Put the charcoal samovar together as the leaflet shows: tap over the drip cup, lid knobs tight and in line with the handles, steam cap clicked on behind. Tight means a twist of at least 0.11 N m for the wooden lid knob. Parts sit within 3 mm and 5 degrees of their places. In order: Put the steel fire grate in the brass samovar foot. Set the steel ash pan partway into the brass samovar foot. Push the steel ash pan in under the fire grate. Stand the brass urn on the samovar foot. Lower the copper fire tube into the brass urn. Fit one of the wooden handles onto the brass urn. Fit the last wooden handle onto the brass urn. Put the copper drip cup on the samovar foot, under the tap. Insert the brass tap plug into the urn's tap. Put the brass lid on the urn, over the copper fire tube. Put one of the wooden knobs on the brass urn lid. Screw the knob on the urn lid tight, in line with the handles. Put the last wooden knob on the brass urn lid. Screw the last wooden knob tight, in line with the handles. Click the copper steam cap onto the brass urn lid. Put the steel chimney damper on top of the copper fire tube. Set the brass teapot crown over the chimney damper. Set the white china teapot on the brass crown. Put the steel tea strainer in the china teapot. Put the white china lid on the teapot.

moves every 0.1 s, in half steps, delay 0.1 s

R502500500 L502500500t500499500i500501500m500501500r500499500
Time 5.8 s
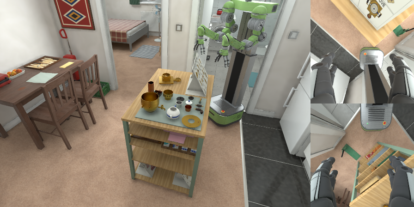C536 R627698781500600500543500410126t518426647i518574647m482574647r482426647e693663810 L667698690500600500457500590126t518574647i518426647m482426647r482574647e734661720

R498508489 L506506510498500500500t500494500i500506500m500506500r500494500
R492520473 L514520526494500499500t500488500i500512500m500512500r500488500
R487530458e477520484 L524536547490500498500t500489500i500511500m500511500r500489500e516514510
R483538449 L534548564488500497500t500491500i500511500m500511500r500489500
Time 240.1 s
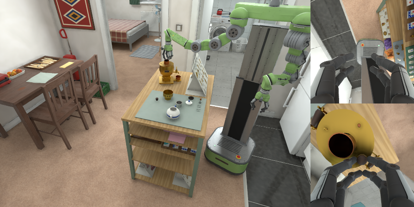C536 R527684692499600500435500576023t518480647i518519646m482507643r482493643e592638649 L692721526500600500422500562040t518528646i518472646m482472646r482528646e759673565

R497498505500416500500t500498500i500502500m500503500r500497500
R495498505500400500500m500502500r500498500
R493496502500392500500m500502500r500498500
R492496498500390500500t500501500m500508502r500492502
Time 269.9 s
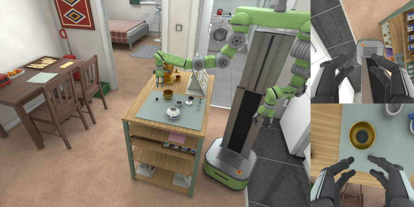C536 R504704591502600500492500400036t518474647i518526646m482526646r482474646e582646576 L677721482500600500422500562040t518528646i518472646m482472646r482528646e744675521

R465580465499496504500
R472568471
R480548479
R491532486
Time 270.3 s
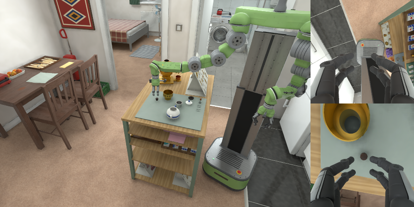C536 R495722584501600500494500400036t518474647i518526646m482526646r482474646e573647573 L677721482500600500422500562040t518528646i518472646m482472646r482528646e744675521

R500514492500498502500
hold
hold
R508496500501500502500
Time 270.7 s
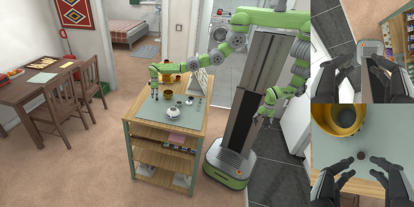C536 R494724583501600500495500400036t518474647i518526646m482526646r482474646e571646573 L677721482500600500422500562040t518528646i518472646m482472646r482528646e744675521

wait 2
R508498502
hold
R508500502
R507514504
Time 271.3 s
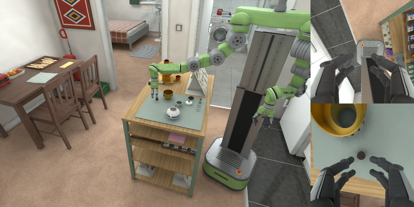C536 R494724583500600500495500400036t518474647i518526646m482526646r482474646e572647573 L677721482500600500422500562040t518528646i518472646m482472646r482528646e744675521

R509530506t500503500i500498500m500498500r500502500
R509534504t500509500i500492500m500492500r500508500
R510528502t500502500i500498500m500498500r500502500
R511514498t500505498i500492498m500492498r500508498
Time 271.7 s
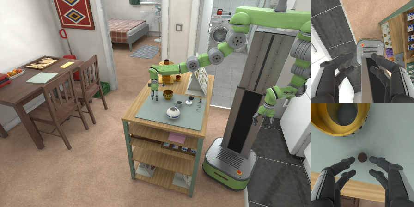C536 R494729584500600500495500400030t518477647i518523646m482524646r482477646e570646574 L677721482500600500422500562040t518528646i518472646m482472646r482528646e744675521

R511502498t500504500i500497500m500497500r500503500
Ri500497501m500497501r500503501
Rt500498501i500502501m500498501r500502501
Rt500502499i500497499r500502499
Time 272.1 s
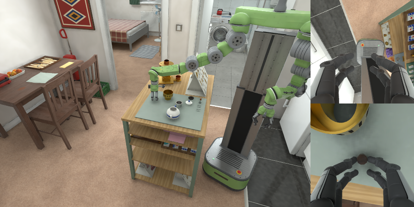C536 R493732584500600500495500400023t518481647i518520647m482519646r482482646e569645574 L677721482500600500422500562040t518528646i518472646m482472646r482528646e744675521

Rt500507497i500490496m500492497r500508497
Rt500513495i500483494m500486494r500514494
Rt500512496i500482494m500486494r500513495
Rm500492497
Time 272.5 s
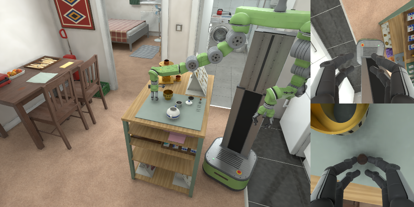C536 R493732584500600500495500400020t518483646i518519646m482508643r482493642e569646574 L677721482500600500422500562040t518528646i518472646m482472646r482528646e744675521

hold
Rt500512496
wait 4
R513494499
hold
hold
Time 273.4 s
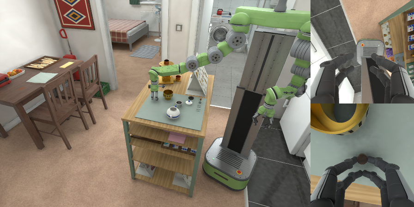C536 R493732584500600500495500400020t518483646i518518646m482507642r482494642e569646574 L677721482500600500422500562040t518528646i518472646m482472646r482528646e744675521

R515476506500494500500
R517456514500484500500
R525446533500470500500
R530448546500456500500
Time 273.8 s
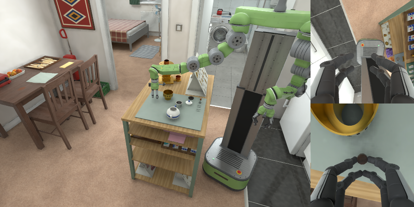C536 R494727586500600500502500400020t518483646i518518646m482507642r482494642e571647574 L677721482500600500422500562040t518528646i518472646m482472646r482528646e744675521

R534452555500446500500e508482525 Le489508487
R533454559500442500500
R533456561500442500500
R533456561500442498500
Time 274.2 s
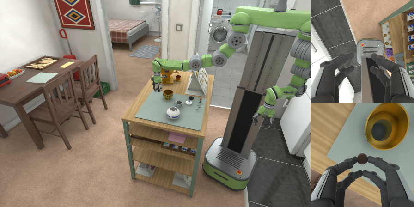C536 R500717597499600500539500408020t518483646i518518646m482507642r482494642e577647578 L677721482500600500422500562040t518528646i518472646m482472646r482528646e744675521

R533456559500442498500
R533456559500442498500
R534456557500442500500
R531456559500442500500
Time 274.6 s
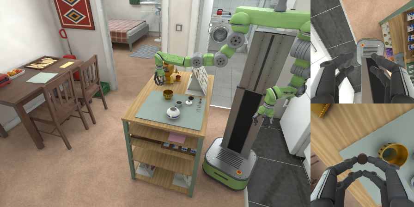C536 R505708609499600500573500431020t518483646i518518646m482507642r482494642e581644583 L677721482500600500422500562040t518528646i518472646m482472646r482528646e744675521

R533458559500442498500
R531456559502442499500
R531456559502440500500
R531456559500440500500
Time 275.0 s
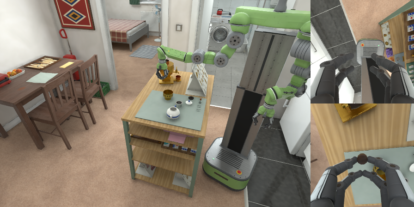C536 R511699622499600500594501467020t518483646i518518646m482507642r482494642e583639589 L677721482500600500422500562040t518528646i518472646m482472646r482528646e744675521

R531456559500442500500
R531458559500442500500e493472531
R533458561500442500500e492480533
R533458561500442498500e490480535
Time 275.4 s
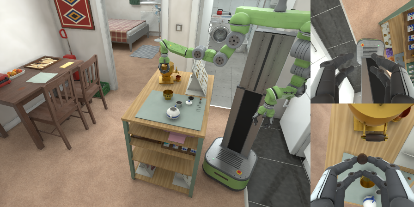C536 R517690635499600500599501513020t518483646i518518646m482507642r482494642e586632596 L677721482500600500422500562040t518528646i518472646m482472646r482528646e744675521

R532458563502442500500e489478536
R532460563500442500500e491474537
R532464563500444500500e489478538
R531470561500448498500e489478536
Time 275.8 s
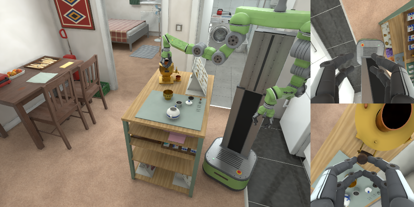C536 R523682649499600499586501551020t518483646i518518646m482507642r482494642e586628603 L677721482500600500422500562040t518528646i518472646m482472646r482528646e744675521

R527480552502456500500e488484532
R521488540502468500500e488488526
R515500524500480500500e488498518
R509508513500490500500
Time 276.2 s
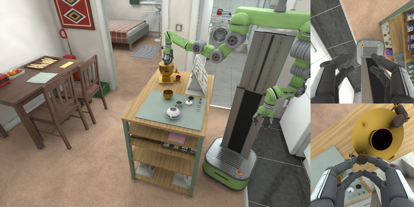C536 R526679658500600500571500570020t518483646i518518646m482507642r482494642e587626608 L677721482500600500422500562040t518528646i518472646m482472646r482528646e744676521

R507510504
hold
hold
hold
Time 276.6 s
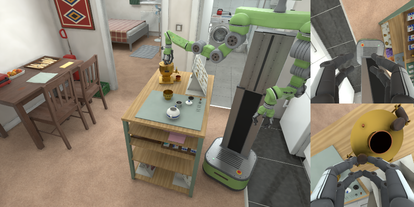C536 R526680658500600500570500572020t518483646i518518646m482507642r482494642e587627608 L677721482500600500422500562040t518528646i518472646m482472646r482528646e744676521

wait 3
R504500499
hold
R505500497
hold
hold
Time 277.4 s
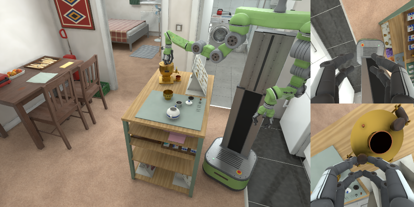C536 R526681658500600500570500571020t518483646i518518646m482507642r482494642e587627608 L677721482500600500422500562040t518528646i518472646m482472646r482528646e744676521

R506500499
R508502500
R508506500
R506506499
hold
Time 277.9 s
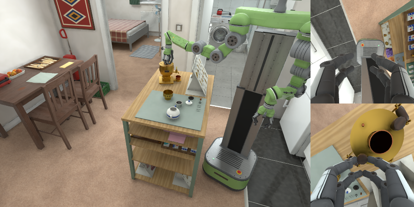C536 R526682658500600500570500571020t518483646i518518646m482507642r482494642e587627608 L677721482500600500422500562040t518528646i518472646m482472646r482528646e744676521

hold
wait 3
R506500499
R506500501
R506504501
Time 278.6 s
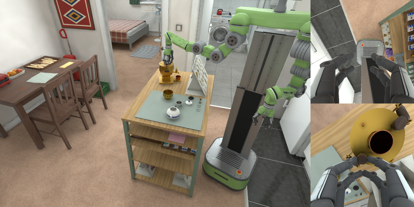C536 R526682658500600500570500571020t518483646i518518646m482507642r482494642e587627608 L677721482500600500422500562040t518528646i518472646m482472646r482528646e744676521

R504508499
R504510499
R507510498
hold
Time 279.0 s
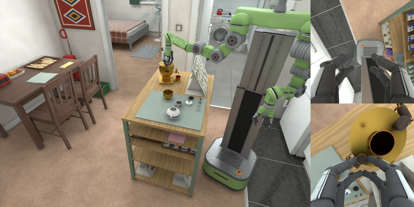C536 R526684658500600500570500571020t518483646i518519646m482507642r482494642e587628608 L677721482500600500422500562040t518528646i518472646m482472646r482528646e744676521

R506502499
hold
hold
hold
R503502497500526500500
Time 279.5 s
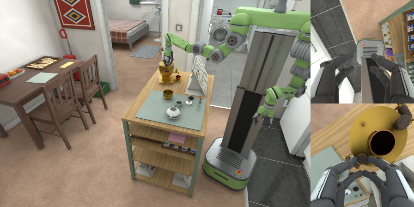C536 R526684658500600500570500571020t518483646i518519646m482507642r482494642e587629608 L677721482500600500422500562040t518528646i518472646m482472646r482528646e744676521

R499502494500558500500
R494502492500586500500
R492502492500602500500
R491500496500610500500
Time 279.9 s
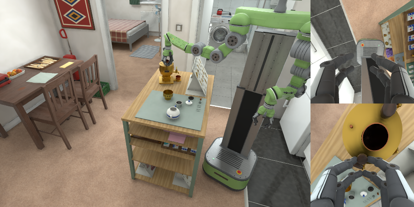C536 R525684657499600500594500535020t518483646i518518646m482507642r482494642e586630608 L677721482500600500422500562040t518528646i518472646m482472646r482528646e744676521

R490502500498612500500
R491502502498610500500
R493500504500608500500
R496502507500596500500
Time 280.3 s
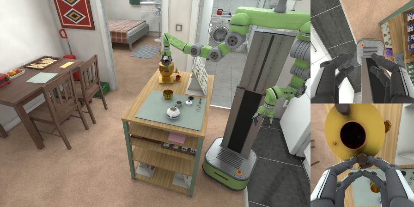C536 R521684658500600500587500451020t518483647i518518646m482507642r482494642e582633610 L677721482500600500422500562040t518528646i518472646m482472646r482528646e744676521

R499502506500578500500t500509497i500487496m500497499r500503499
R503500503500548500500t500503499i500496499m500499500r500501500
Rt500499500i500501500m500501500r500499500
R511500496500478502500t500499500i500501500m500501500r500499500
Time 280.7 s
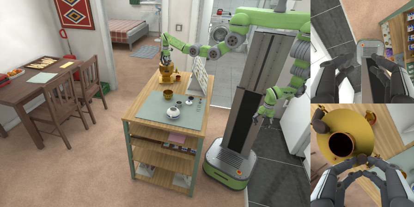C536 R520684659500600501563500422022t518481647i518519647m482507643r482493643e581633611 L677721482500600500422500562040t518528646i518472646m482472646r482528646e744676521

R514500493500444502500t500499500i500502500m500502500r500498500
R518500492500416500500t500498500i500502500m500503500r500497500
R523498491500398500500t500498500i500503500
R524496493500392500500i500501500
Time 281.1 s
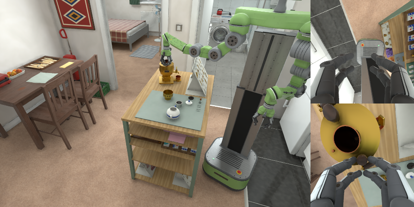C536 R522684658500600500590500456026t518479647i518521647m482510643r482491642e583633610 L677721482500600500422500562040t518528646i518472646m482472646r482528646e744676521

R523498497500390500500m500506502r500494502
R522498501500390500500i500499500
R522498503500392500500m500506502r500493502
R519498505500404500500
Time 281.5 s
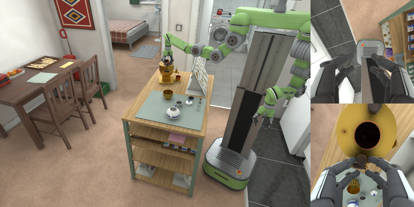C536 R526684658499600500591500541028t518478647i518522647m482516645r482485644e586631608 L677721482500600500422500562040t518528646i518472646m482472646r482528646e744676521

R515498506500424500500t501504500i500497500m500501502r500498502
R512498503500452500500t501506500i500495500m500499502r500501502
R508498500500482500500t500503500i500495500
R505500497500522500500t500503498i500495498m500497499r500502499
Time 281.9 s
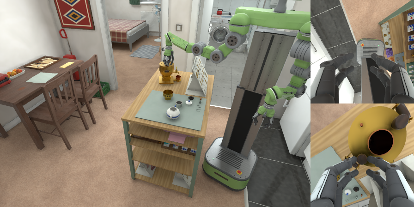C536 R527684659500600500570500571023t519481647i518520647m482517647r482483646e587630608 L677721482500600500422500562040t518528646i518472646m482472646r482528646e744676521

R499500494500556500500t500508496i500489495m500491496r500508496
R494500492500584500500t500513495i500484493m500486494r500513494
R491498494500602500500m500489495
R491498496500608500500t500513495i500484494m500493497r500507497
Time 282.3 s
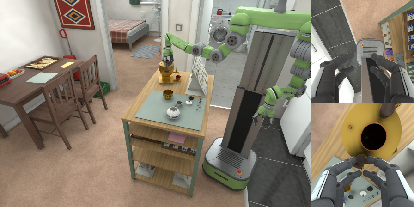C536 R525684658500600500594500535020t518482646i518518646m482506642r482492642e586631608 L677721482500600500422500562040t518528646i518472646m482472646r482528646e744676521

R490498498500610500500r500505499
R489498502500610500500t500512496
R491498504500608500500
R495498505500596500500
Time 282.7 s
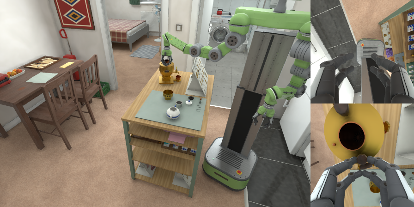C536 R522684658500600500591500459020t518482646i518518646m482506642r482494643e583633609 L677721482500600500422500562040t518528646i518472646m482472646r482528646e744676521

R499498506500576500500t500509497i500488496m500497499r500503499
R501498502500548500500t500503499i500496499m500499500r500501500
R506498499500518502500t500499500i500501500m500501500r500499500
R509498496500478502500t500499500i500501500r500499500
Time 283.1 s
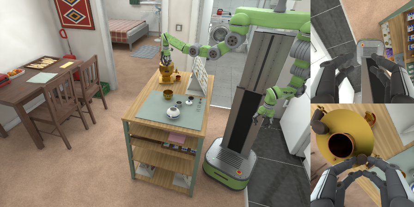C536 R520684659500600500563500422022t518481647i518518646m482507643r482493643e581633611 L677721482500600500422500562040t518528646i518472646m482472646r482528646e744676521

R514498493500444500500t500498500i500502500m500502500r500498500
R516498492502416500500t500498500i500502500m500502500r500497500
R521500491502400500500m500502500
R522500493500392500500m500507502r500493502
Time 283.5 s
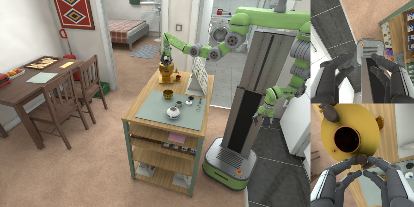C536 R522684658500600500590500456027t518478647i518521646m482509643r482491643e583633610 L677721482500600500422500562040t518528646i518472646m482472646r482528646e744676521

R523498497500390500500m500509503r500491503
R522498501500390500500t500501500m500509503r500491503
R522500503500392500500m500507502e500478500
R518500504500404500500r500496501e497476503
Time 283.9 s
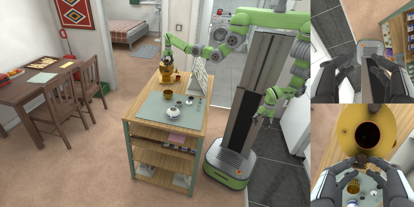C536 R525684658500600500595500532027t518479647i518521646m482518646r482482646e586632608 L677721482500600500422500562040t518528646i518472646m482472646r482528646e744676521

R516498504500424500500t500503500i500498500m500498500r500502500
R512500503500454500500t500505500i500495500m500496500r500504500
R508500502500478500500m500496500
Rt500502499i500498499m500499499r500501499
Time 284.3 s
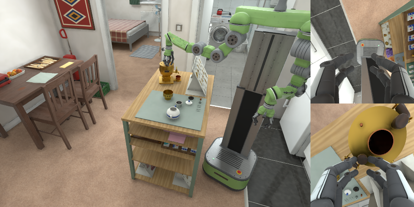C536 R527684659500600500570500571023t518481647i518520647m482517646r482483646e587629608 L677721482500600500422500562040t518528646i518472646m482472646r482528646e744674521

Rt500506497i500491496m500493497r500506497
Rt500510496i500485494m500488495r500512495
Rt500512496i500483494m500487495r500513495
hold
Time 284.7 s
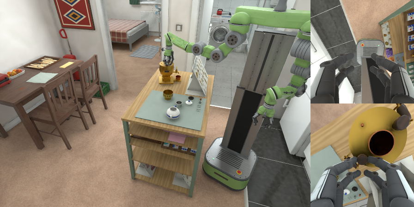C536 R527684659500600500569500572020t518483646i518519646m482507642r482493642e587629608 L677721482500600500422500562040t518528646i518472646m482472646r482528646e744674521

Ri500483494
R507498498500504500500t500512496
R503498497500528500500
R498498493500556500500
R494498492500582500500
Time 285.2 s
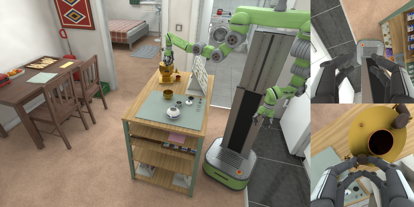C536 R527684659500600500574500567020t518483647i518519646m482506642r482494642e587629608 L677721482500600500422500562040t518528646i518472646m482472646r482528646e744674521

R490500491500598500500
R489498495500606500500
R488498497500608500500
R489500502500608500500
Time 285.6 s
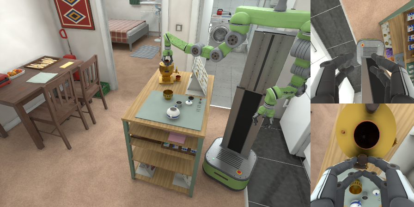C536 R524684658500600500600500498020t518483647i518519646m482506642r482494642e584632609 L677721482500600500422500562040t518528646i518472646m482472646r482528646e744674521

R491498504500608500500
R495498505500594500500
R499500506502576500500t501509497i500487496m500497499r500503499
R501498502502548500500t500503499i500495499m500499500r500501500
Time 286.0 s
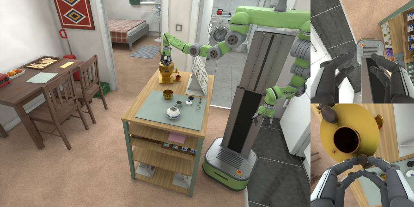C536 R521684659500600500579499439020t518483647i518519646m482506642r482494642e582632610 L677721482500600500422500562040t518528646i518472646m482472646r482528646e744674521

R504498499500518500500t500499500i500501500m500501500r500499500
R509500496500478502500t500499500i500501500m500501500r500499500
R514500493500444502500t500499500i500502500m500502500r500498500
R518500492500416500500t500498500i500502500m500503500r500497500
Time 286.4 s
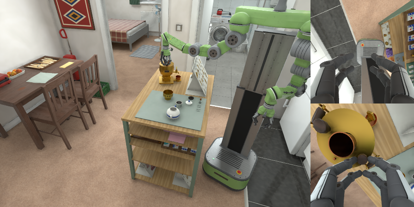C536 R520684659500600500569500428024t518481647i518521647m482507642r482492642e582633611 L677721482500600500422500562040t518528646i518472646m482472646r482528646e744674521

R521498491500398500500t500497500i500502500
R524498493500392500500m500503500r500497500
R523498497500392500500i500499499m500507502r500493502
R522498501500390500500i500499499m500509503r500492503
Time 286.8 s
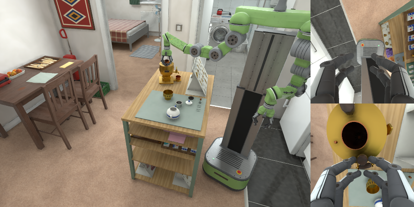C536 R523684658500600500599500486029t518478647i518523647m482510642r482489642e584633609 L677721482500600500422500562040t518528646i518472646m482472646r482528646e744674521

R522500503500390500500i500499500m500508503r500492503
R519500505500404500500m500505502r500495502
R517500506500424500500t500504500i500499501m500501502r500499502
R512498503500452500500t500506499i500496500m500497501r500503501
